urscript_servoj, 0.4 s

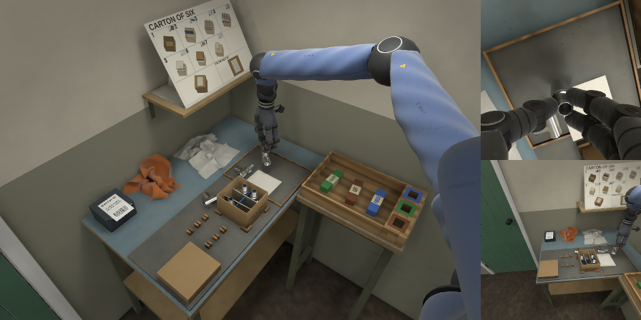R joints 104 39 -128 64 -71 24 -57, 915 -513 149, -6 1 -100, -99 14 6, 8, tips 0 -15 176, 15 15 177, -15 16 178. Torso joints 748. Base. Camera 147 194 988, 60 -45 -67, -60 -80 0
servoj([1.8156, 0.6781, -2.2354, 1.1222, -1.2382, 0.4138, -0.9908])
rq_move(242)
set_thumb([0.000, -0.015, 0.176])
set_index([0.015, 0.015, 0.177])
set_middle([-0.015, 0.016, 0.178])
set_torso([0.748])
set_base([0.000, 0.000, 0.0000])

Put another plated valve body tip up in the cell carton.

servoj([1.9215, 0.6980, -2.2249, 1.3320, -1.2869, 0.3803, -1.0216])
rq_move(255)
set_thumb([0.000, -0.003, 0.171])
set_index([0.015, 0.006, 0.174])
set_middle([-0.015, 0.006, 0.174])
